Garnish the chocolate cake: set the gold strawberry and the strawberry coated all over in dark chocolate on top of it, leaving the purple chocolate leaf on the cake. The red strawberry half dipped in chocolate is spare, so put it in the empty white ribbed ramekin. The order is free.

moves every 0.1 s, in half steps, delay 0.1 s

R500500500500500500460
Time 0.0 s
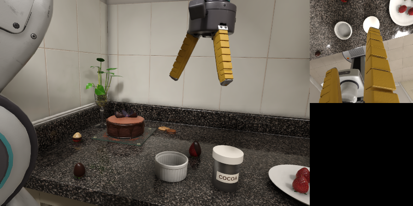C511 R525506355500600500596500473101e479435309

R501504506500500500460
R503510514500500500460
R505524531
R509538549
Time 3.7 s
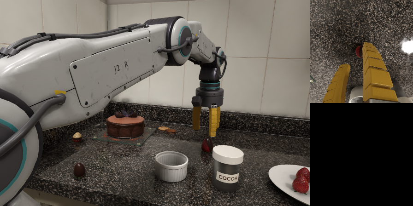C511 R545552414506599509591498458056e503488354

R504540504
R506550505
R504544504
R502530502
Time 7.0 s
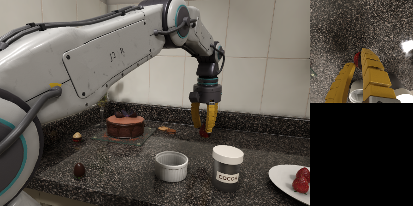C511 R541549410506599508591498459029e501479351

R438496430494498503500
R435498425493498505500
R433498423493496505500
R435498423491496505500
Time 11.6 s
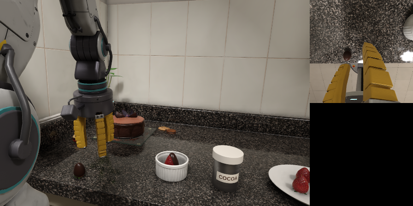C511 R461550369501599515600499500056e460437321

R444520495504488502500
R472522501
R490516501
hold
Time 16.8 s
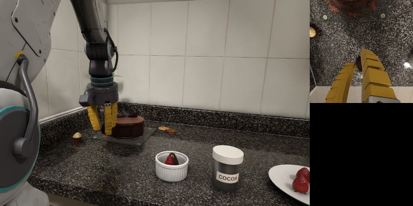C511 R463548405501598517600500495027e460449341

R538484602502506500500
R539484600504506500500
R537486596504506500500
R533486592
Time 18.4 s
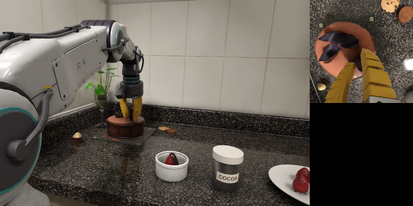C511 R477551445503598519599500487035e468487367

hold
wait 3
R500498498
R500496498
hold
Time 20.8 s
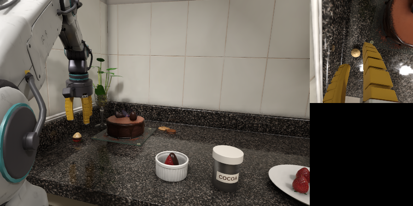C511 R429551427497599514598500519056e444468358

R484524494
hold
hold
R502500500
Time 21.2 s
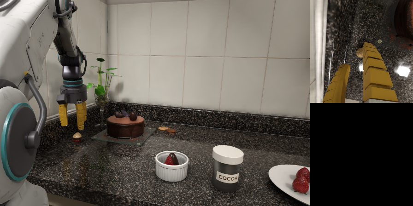C511 R427555427497599514598500521056e442469358

hold
R502500498500500500486
R502504500
R502514502
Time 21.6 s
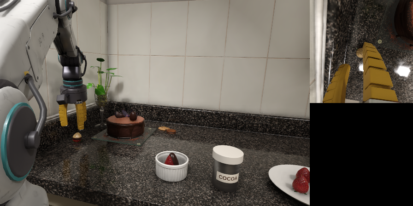C511 R427555427497599514598500521056e442470358

R502530504
R502542504
R502546504
R502544504
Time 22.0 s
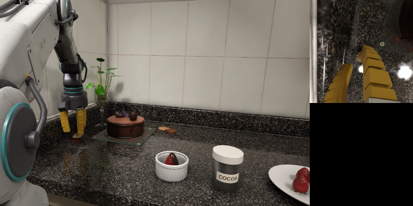C511 R427562428497599513598500521043e442473360

R500532504
R500520502
R502508502
R502502500
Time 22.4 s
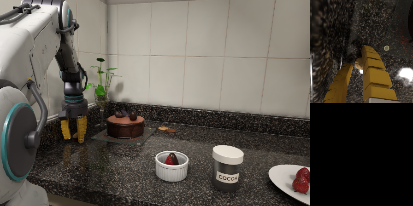C511 R427568429497599514598500521043e441477362

hold
R502498498500500500482
R502498498
hold
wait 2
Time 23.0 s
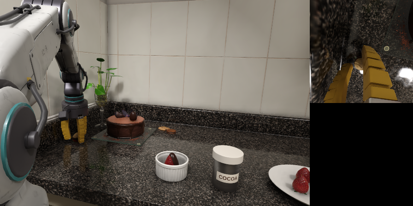C511 R427568429497599514598500521039e441477362

hold
hold
hold
hold
R502492498
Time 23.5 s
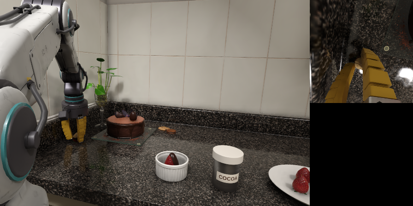C511 R427568429497599514598500521030e441477362

R502484498
R502466498
R502452498
R502446496
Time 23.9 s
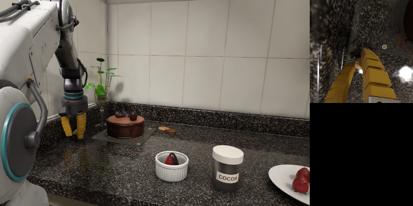C511 R427564428497599514598500521030e442475361

R502448496
R502462496
R502476498
R502488500
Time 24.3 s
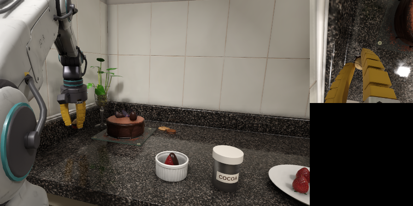C511 R427554428497599514598500521030e442470359

hold
hold
hold
R512498497500502500500
R527494495500504500500
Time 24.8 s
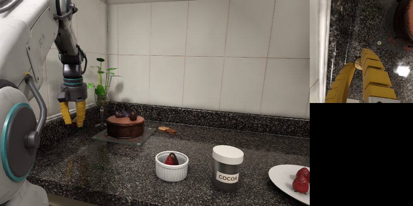C511 R427553428497599514598500521030e442470358

R549486493500510500500
R569480493500514500500
R588476500498518500500
R599474512498520500500
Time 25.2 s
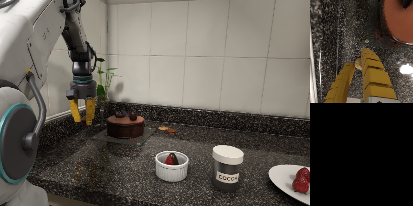C511 R441550427499599514599500511030e449466357

R599474532498520500500
R592476547500518500500
R575486551500514500500
R558494548500510500500
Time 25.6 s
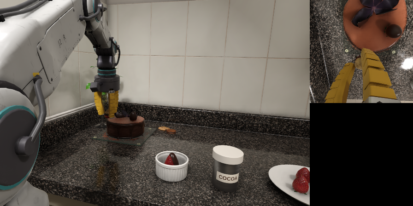C511 R458545434500599513600500499030e457470360

R546502541500508500500
R532516527
R517530514502502500500
R506530505
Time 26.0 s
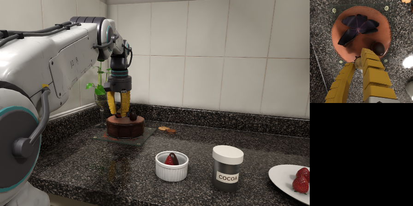C511 R466547441501599512600500494030e462485367

R502522500502500500511
hold
hold
hold
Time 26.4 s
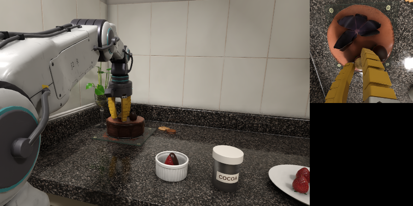C511 R466551442501599513600500494032e462486368

hold
hold
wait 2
R500490498
R501480494500500500529
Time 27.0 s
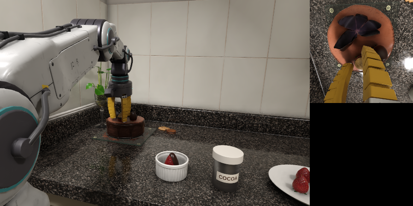C511 R466551442501599513600500494041e462486368

R501460488
R500446476
R500440456
R498444438
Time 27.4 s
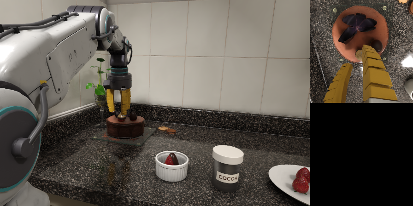C511 R466541437501599513600500494053e462475363

R498448434
R500456440
R500468456
R501480472
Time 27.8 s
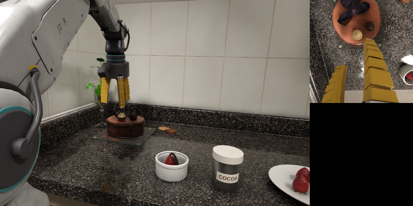C511 R465532426501599514600500494071e461461353

R501490486
hold
hold
hold
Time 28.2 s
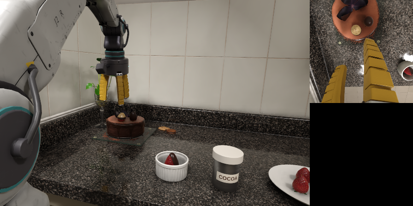C511 R465530423501599513600500494071e461457350

hold
hold
hold
hold
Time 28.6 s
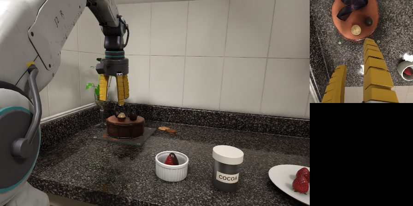C511 R465530423501599513600500494071e461457350

hold
hold
hold
hold
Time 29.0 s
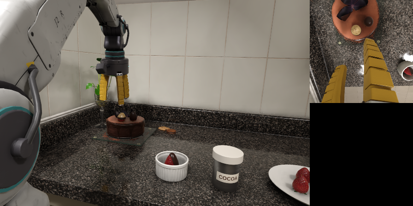C511 R465530423501599513600500494071e461457350

done
